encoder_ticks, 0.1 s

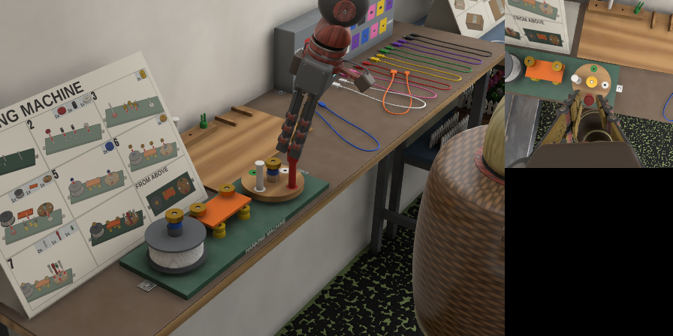R joints -19 -12 38 125 -12 14 21, 417 121 133, 27 4 -96, 17 -99 1, 30. Torso joints 258. Base. Camera -178 1136 761, 48 -71 -51, -83 -56 0
1830,1909,2481,3468,1913,2205,2282,30,258,0,0,2048

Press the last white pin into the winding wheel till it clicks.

1836,1904,2450,3466,1945,2243,2243,30,258,0,0,2048
